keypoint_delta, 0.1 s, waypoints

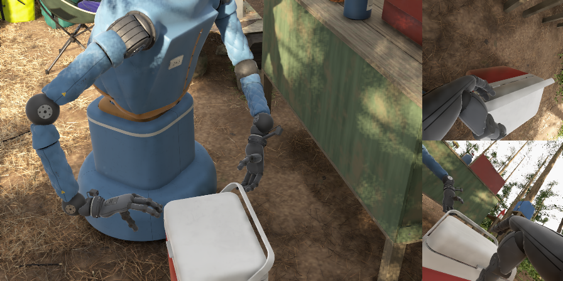R -216 1086 1278, 73 68 -6, 68 -73 -7, 96, tips 16 -13 122, 29 102 125, 6 107 124, -18 107 121. L 89 1067 1452, -58 3 -81, -23 -96 13, 65, tips 17 -6 123, 27 -87 125, 6 -87 125, -16 -88 121. Camera 1458, -1 54 84, 100 2 0

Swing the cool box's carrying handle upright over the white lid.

R500500500t500500500i501504498m500500501r500500500 L482475483479492522470493516t500500500i500500500m500499500r500501500
